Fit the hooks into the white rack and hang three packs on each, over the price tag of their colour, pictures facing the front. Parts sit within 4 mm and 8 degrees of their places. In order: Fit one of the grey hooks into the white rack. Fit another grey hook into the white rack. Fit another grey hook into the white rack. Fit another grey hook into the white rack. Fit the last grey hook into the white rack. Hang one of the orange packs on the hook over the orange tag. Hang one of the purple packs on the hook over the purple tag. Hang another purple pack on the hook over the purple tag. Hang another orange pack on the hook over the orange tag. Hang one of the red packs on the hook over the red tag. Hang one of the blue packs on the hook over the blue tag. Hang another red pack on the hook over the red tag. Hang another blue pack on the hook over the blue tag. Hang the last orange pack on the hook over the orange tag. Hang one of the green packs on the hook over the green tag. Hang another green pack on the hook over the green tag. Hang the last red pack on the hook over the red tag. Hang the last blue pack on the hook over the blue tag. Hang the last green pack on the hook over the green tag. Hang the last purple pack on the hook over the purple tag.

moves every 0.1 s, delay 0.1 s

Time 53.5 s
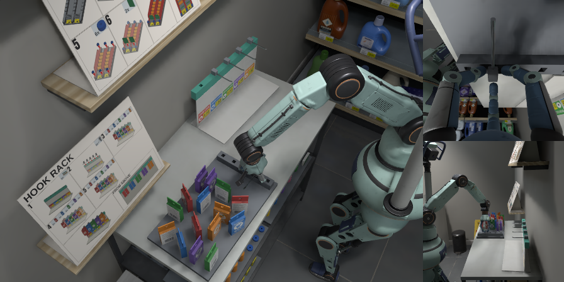C552 R537822469520594527456484588026t500480647i519512647m482511647e586702465

Rt500502499i497498499m502499499
Rt500506498i493496497m507496497
R500498500t500509496i490494494m511494494
R500488500t500505498i494496497m506497498
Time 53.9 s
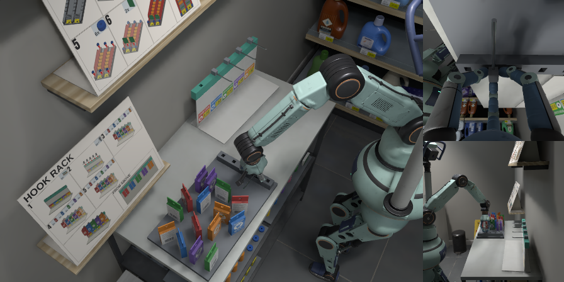C552 R537822468520594527456484588018t500482646i515509646m486508645e586702465

R499475501t500506498i494496497m505497498
R496462508500496501500t500506497i493495496
R490456518500489501500
R481461531499481500500
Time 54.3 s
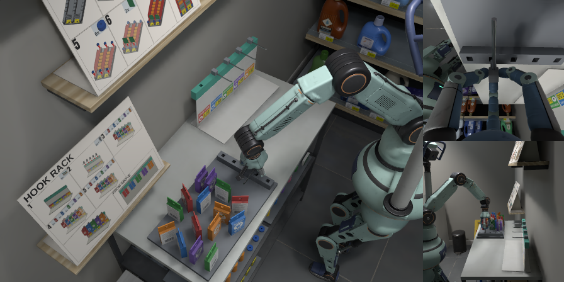C552 R536809471517595528452483586017t500483646i515509645m487507645e593694468

R473469542499474500500t500507497i492494496m507496497
R469472549499471500500t500509496i491493495m508495496
R469473550500470500500i490493495m509495495
R470474548500470500500
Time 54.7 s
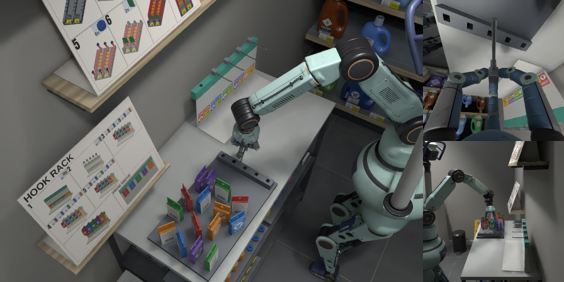C552 R524795490506595530423485562016t500483646i515509645m488507645e596691476

R469473548499469501500t500509496
R469473549499470501500i490492494
R469473550499470500500
R469474549500470500500
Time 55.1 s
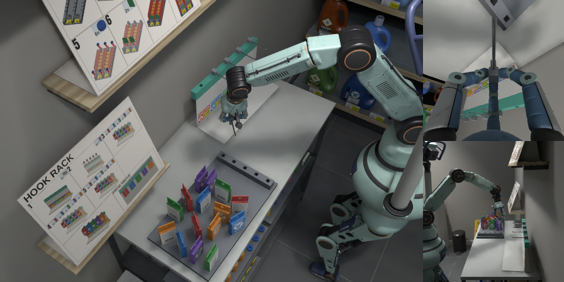C552 R511784511492596528404485523016t500483646i515509645m488507644e596692486

R469474549500469500500
R469474548499470500500
R469476547499472500500
R469485541500478500500
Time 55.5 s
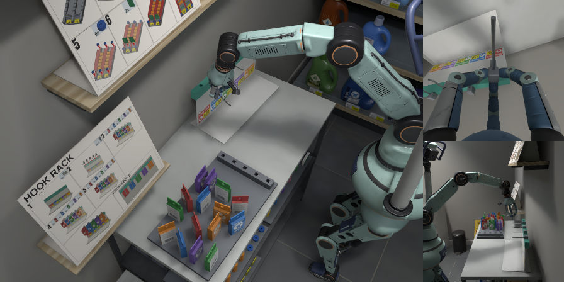C552 R497772532482596521403486479015t500483646i515508645m488507644e590701497

R472495533500486501500
R480506520500493501500
R488512510
R494509502
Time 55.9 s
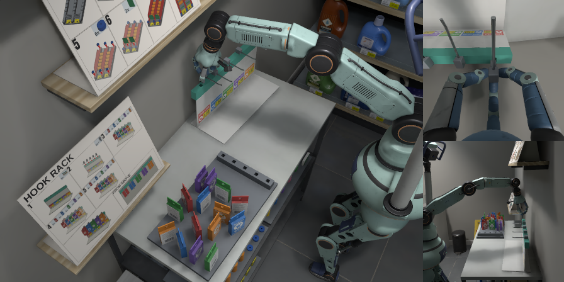C552 R487771545478596516409486462015t500483646i515508645m488507644e581717504

R498503500
Ri491492494m507495496
R500500500501500500500
hold
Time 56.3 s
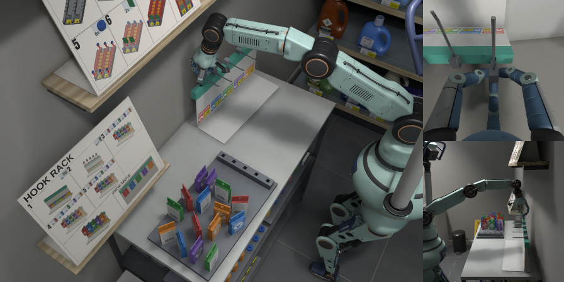C552 R486772545478596517409486462015t500483646i515508645m488507644e581718504

hold
R502502499
R503503498499501500500
R501503499
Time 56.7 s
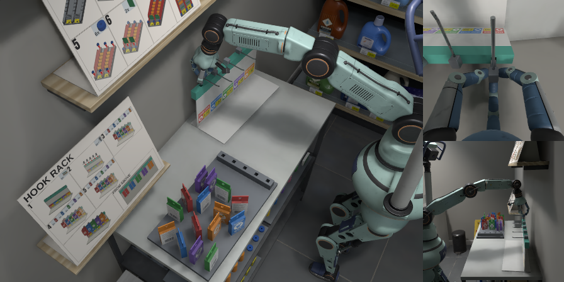C552 R486773545478596517409486462015t500483646i515508645m488507644e582716503

R499505501
R497505502
R497504502
R499505501
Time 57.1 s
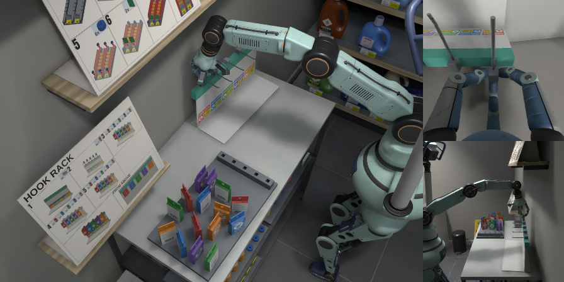C552 R486775545478596517408486463015t500483646i515508645m488507644e581719504

R500506500
Rt501510495i491491495m506496497
R500501500
hold
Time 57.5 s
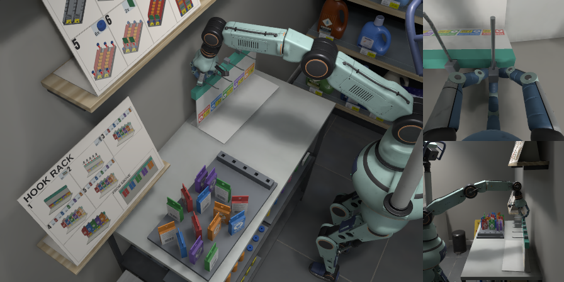C552 R486777545478596517408486463016t500483646i515508645m488507644e581719504

hold
R500507500
R500514499501500501500
R501515500
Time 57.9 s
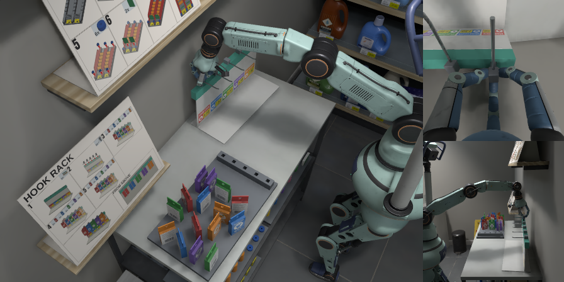C552 R486779545478596517408486463016t500483646i515508645m488507644e581718504

R501510500
R500505500
hold
hold
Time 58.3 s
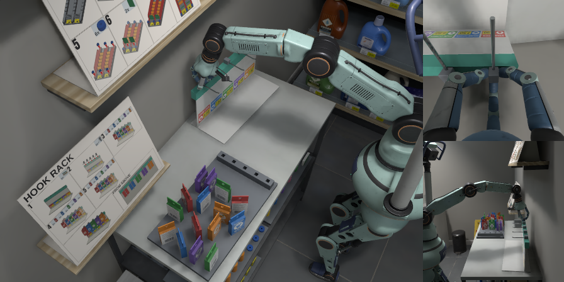C552 R486782545477596518408485463015t500484645i515508645m488507644e582717504

Rt500505498i495495498m503498499
Rt500499500i500499500m501500500
Rt500498500i502501500m498501500
Rt500496500i504502500m496502500
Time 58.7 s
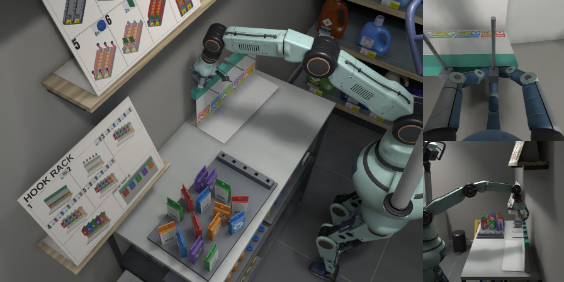C552 R486782545477596518408485463018t500483645i516509646m487508645e582717503

Rt500496500
Ri503501500
Rt500496501i503501500
Rt500496502
R500495500t500495502i503501501
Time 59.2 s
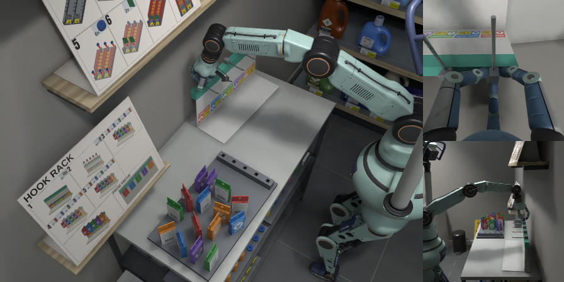C552 R486782545477596518408485463023t500481644i518511645m484509645e582717503

R500483500
R501475491500504500500t500502501i499500502m501500502
R503477474499511499500i498499501
R505488457498517497500t500505500i497498500
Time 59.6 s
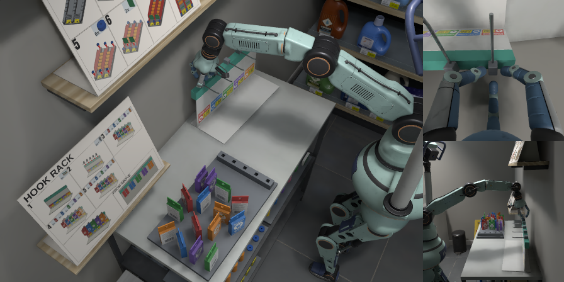C552 R486775542478596518407485467026t500478647i520511646m484509646e582714501

R507499444497523497500t500501500i498499500m499500500
R507507439497526497500t500512495i485492493m515491492
R508509437497527497500t500501500i497499500m500499500
R508510438496527498500t500507497i491495495m510494495
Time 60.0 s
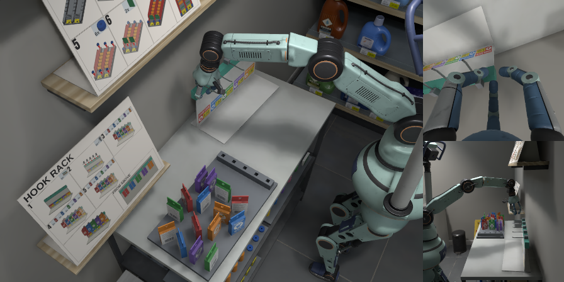C552 R489775518489597520401488501010t500486644i512507644m490506644e582710488

R508509437495527498500t500495502i505503503m493504503
R508509437495527498500t500497502
R507510437496527499500
R508510437496527500500m497502502
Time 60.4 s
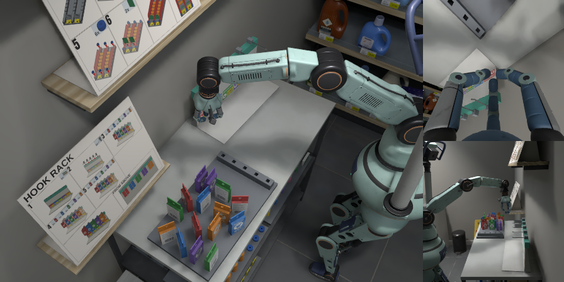C552 R493779490498599517409491541016t500483646i514508646m487507645e580710476

R508510438495527500500
R508510439495527500500
R508510437495527501500
R508509437496527501500
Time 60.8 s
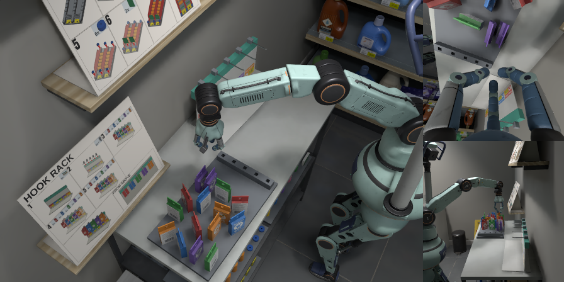C552 R496783463503599510433494574019t500483647i515509646m485509647e580711465

R508509437496527502500
R508510438496527502500
R509510438496527502500
R508513442497525503500
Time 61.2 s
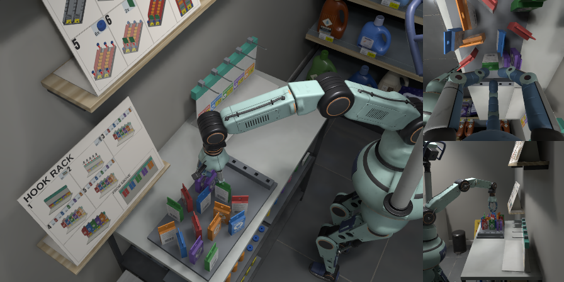C552 R499787435503600504469497595019t500483647i515509646m485509647e581714454

R507517448497522503500
R505521463498516502500
R502524483
R500520496499502500500
